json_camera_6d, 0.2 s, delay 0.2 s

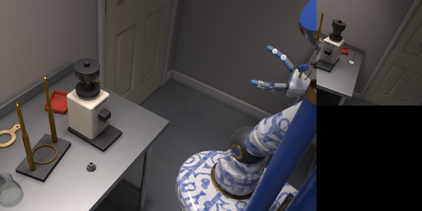R 339 -107 1085, -87 -35 35, 48 -46 75, 142, tips 0 -82 147, 71 41 147, -71 41 147. Base. Camera 1073, 11 -74 -67
{"arm": {"position": [0.339, -0.107, 1.085], "rotation": [0.103, -0.820, -0.563, 0.480, -0.455, 0.750], "gripper": 0.142, "thumb": [0.000, -0.082, 0.147], "index": [0.071, 0.041, 0.147], "middle": [-0.071, 0.041, 0.147]}, "base": [0.000, 0.000, 0.000]}

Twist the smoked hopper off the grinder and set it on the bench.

{"arm": {"position": [0.338, -0.108, 1.085], "rotation": [0.103, -0.820, -0.563, 0.480, -0.455, 0.750], "gripper": 0.142, "thumb": [0.000, -0.082, 0.147], "index": [0.071, 0.041, 0.147], "middle": [-0.071, 0.041, 0.147]}, "base": [0.032, 0.009, 0.000]}
